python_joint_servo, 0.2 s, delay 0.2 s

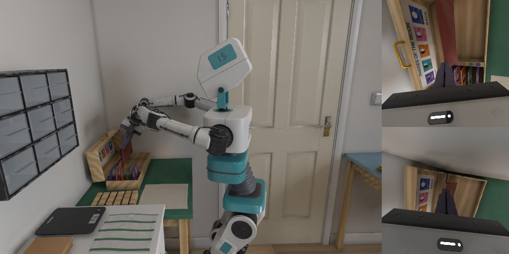R joints 107 15 -120 43 -68 60 -85, 746 -192 203, 46 7 -89, -84 -31 -46, 2. L joints 103 -6 -102 46 82 -76 -17, 680 -3 202, 48 10 -87, -82 -30 -49, 2. Torso joints 336. Base. Camera -164 1205 700, 31 -91 -27, -95 -31 -3
right.servo_j([1.874, 0.265, -2.092, 0.744, -1.181, 1.041, -1.476])
right.gripper.move(0.002)
left.servo_j([1.795, -0.104, -1.789, 0.800, 1.432, -1.328, -0.300])
left.gripper.move(0.002)
torso.move(0.336)
base.move(0.000, 0.000, 0.000)

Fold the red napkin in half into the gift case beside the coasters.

right.servo_j([1.790, 0.231, -2.069, 0.639, -1.197, 0.887, -1.522])
right.gripper.move(0.000)
left.servo_j([1.749, -0.140, -1.857, 0.738, 1.307, -1.204, -0.262])
left.gripper.move(0.000)
